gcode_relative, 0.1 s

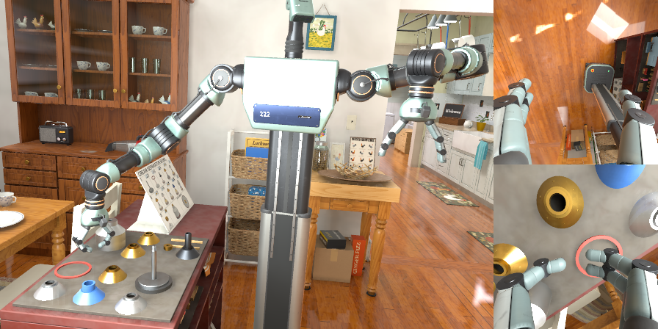R 390 -573 86, 3 -1 -100, 86 -51 3, 26, tips 0 -22 130, 12 21 131, -12 21 131. L 358 374 500, 0 0 -100, 0 -100 0, 126, tips 0 75 145, 12 -74 147, -12 -74 147. Base. Camera 1445 175 667, -95 -22 -21, -24 97 5

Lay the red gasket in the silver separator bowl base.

T1 G91 G1 X-1.8 Y-4.5 Z-5.7 A0.0 B-0.2 C-0.9 S26.3
